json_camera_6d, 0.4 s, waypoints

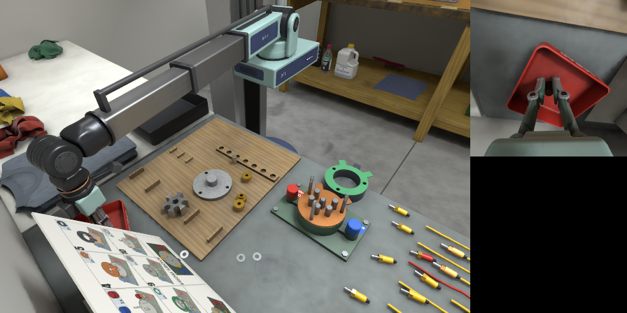R -325 167 672, 7 73 68, 86 31 -42, 14. Camera 581, -6 -73 -68
{"arm": {"position": [-0.325, 0.167, 0.672], "rotation": [0.512, -0.607, 0.608, 0.856, 0.307, -0.416], "gripper": 0.014}}

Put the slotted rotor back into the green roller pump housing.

{"arm": {"position": [-0.326, 0.162, 0.667], "rotation": [0.512, -0.606, 0.608, 0.856, 0.307, -0.416], "gripper": 0.025}}
